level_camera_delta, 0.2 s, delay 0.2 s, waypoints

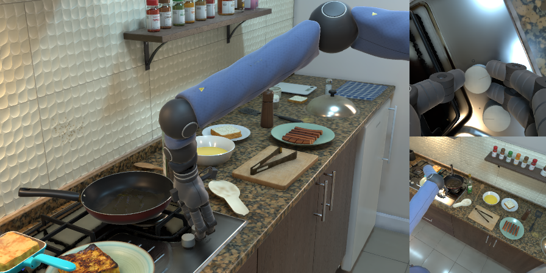R -29 680 1123, 13 96 25, 52 15 -84, 24, tips 0 -26 176, 15 19 178, -15 21 178. Base. Camera 1620, -1 36 93, 100 1 0

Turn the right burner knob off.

R500500500500503500505t500497500i500503500m500503500 B500500499
